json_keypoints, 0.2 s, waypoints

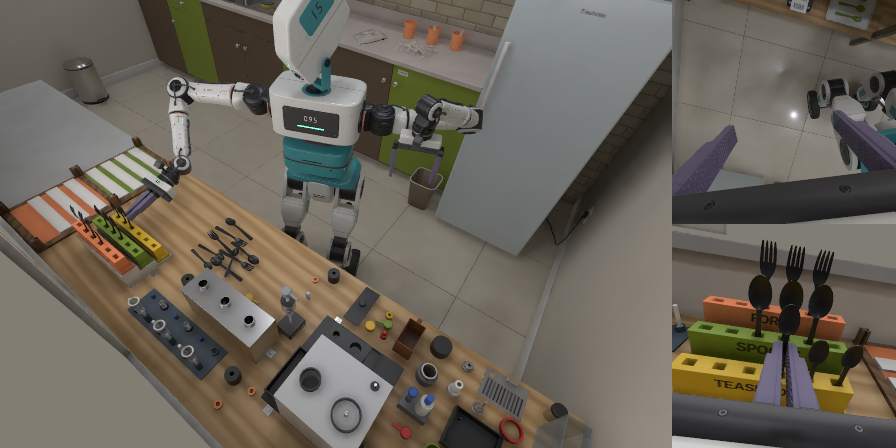R 529 -558 123, 90 -36 -27, -37 -93 0, 6. L 199 380 264, 0 0 -100, 0 -100 0, 128. Base. Camera 1148 314 1016, -65 -13 -75, -24 97 4
{"right": {"points": [422.1, -515.2, 155.2, 534.3, -545.9, 123.2, 524.6, -570.3, 123.2]}, "left": {"points": [199.3, 379.6, 383.8, 199.5, 305.6, 263.8, 199.2, 453.6, 263.7]}, "base": [0.0, 0.0, 0.000]}

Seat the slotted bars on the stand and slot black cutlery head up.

{"right": {"points": [423.0, -515.3, 131.3, 534.1, -549.0, 99.2, 526.7, -567.6, 99.3]}, "base": [0.3, 0.1, 0.000]}
